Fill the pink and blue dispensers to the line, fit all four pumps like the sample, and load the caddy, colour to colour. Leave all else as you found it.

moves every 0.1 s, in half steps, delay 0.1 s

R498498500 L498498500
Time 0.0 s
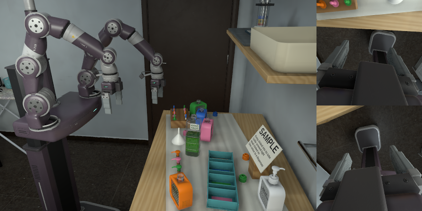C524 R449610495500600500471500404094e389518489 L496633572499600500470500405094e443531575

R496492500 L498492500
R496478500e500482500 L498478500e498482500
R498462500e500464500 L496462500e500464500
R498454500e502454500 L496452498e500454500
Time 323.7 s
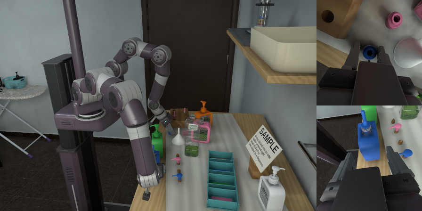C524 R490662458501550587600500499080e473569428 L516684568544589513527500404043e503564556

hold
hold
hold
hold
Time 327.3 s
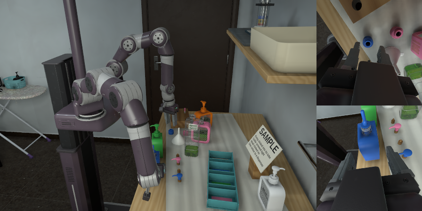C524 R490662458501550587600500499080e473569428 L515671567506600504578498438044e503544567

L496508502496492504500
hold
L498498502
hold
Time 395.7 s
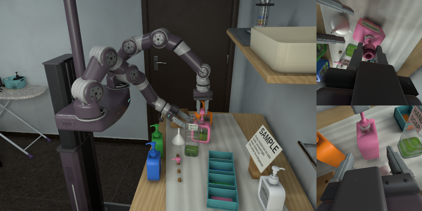C524 R541660550583550475471500404080e462579530 L555643545500600500600500496031e502544562

R548522485
R542522487
R534520489
R524514493
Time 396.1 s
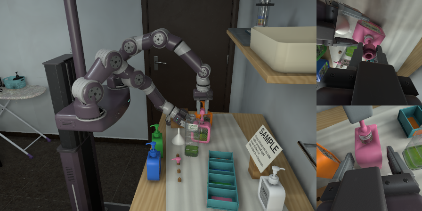C524 R552664547583550475472500404080e468585529 L556643545500600500600500496031e502544562

R518508494
R510506496
R504504496
R502500498
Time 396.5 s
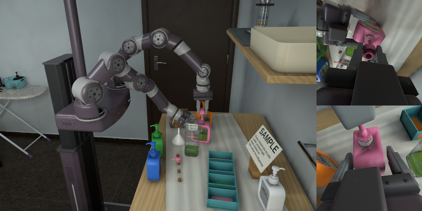C524 R556667546583550476472500404080e470589528 L555643545500600500600500496031e502543562

hold
hold
R496498498500500500460
R498498498500500500460
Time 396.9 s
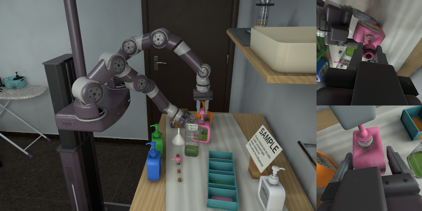C524 R556667546583550476472500404080e471589528 L555643545500600500600500496031e502544562

R498498498500500500460
R498498498500500500490
R498498498500500500490
R498498498500500500490
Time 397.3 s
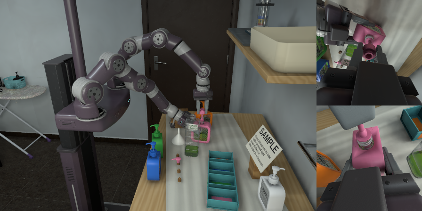C524 R556667545583550476472500404058e471589528 L555643545500600500600500496031e502544562

hold
hold
hold
hold
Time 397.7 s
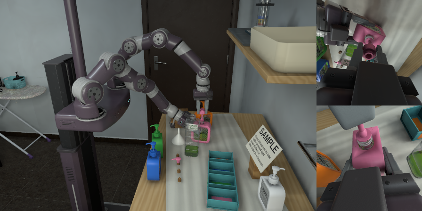C524 R556667545583550476472500404058e471589528 L555643545500600500600500496031e502544562

hold
hold
hold
L498502498
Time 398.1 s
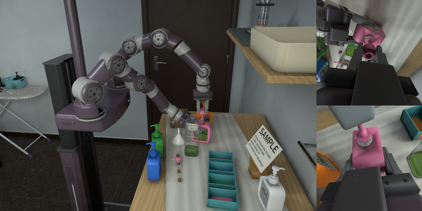C524 R556667545583550476472500404058e471589528 L555643545500600500600500496031e502544562

L498506498
L498516498
L498526498
L498532498
